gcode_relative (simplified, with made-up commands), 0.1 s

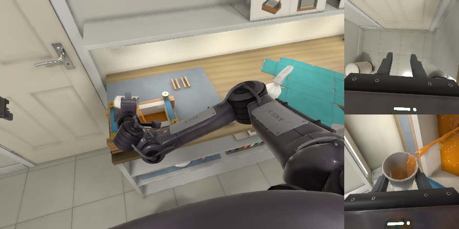R 563 27 168, 92 -3 -38, -36 23 -90, 53. L 532 387 257, 43 24 -87, 2 -97 -26, 39. Base. Head -16 54. Camera 127 -18 653, 56 -16 -81, -28 -96 0

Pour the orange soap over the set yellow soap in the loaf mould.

T1 G91 G1 X-0.8 Y-1.8 Z0.9 A2.5 B-0.2 C0.2 S52.2
